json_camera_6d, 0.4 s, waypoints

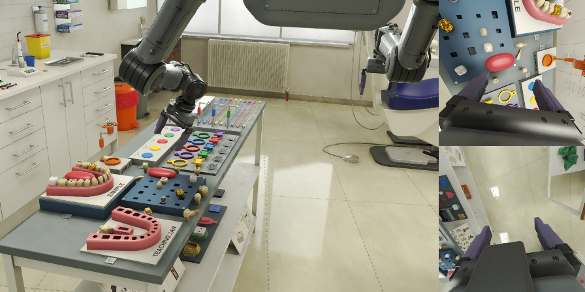R 566 -193 1582, -3 93 37, 97 11 -22, 94. L -174 -24 1508, -43 82 38, -73 -57 39, 94. Base. Camera 690, 3 -93 -37
{"right": {"position": [0.566, -0.193, 1.582], "rotation": [0.242, -0.349, 0.905, 0.970, 0.114, -0.216], "gripper": 0.094}, "left": {"position": [-0.174, -0.024, 1.508], "rotation": [-0.532, 0.105, -0.840, -0.727, -0.565, 0.390], "gripper": 0.094}, "base": [0.000, 0.000, 0.000]}

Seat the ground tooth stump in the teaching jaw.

{"right": {"position": [0.566, -0.193, 1.583], "rotation": [0.242, -0.349, 0.905, 0.970, 0.113, -0.216], "gripper": 0.094}, "left": {"position": [-0.194, 0.049, 1.385], "rotation": [-0.731, -0.112, -0.673, -0.534, -0.519, 0.667], "gripper": 0.094}, "base": [0.000, 0.000, 0.000]}
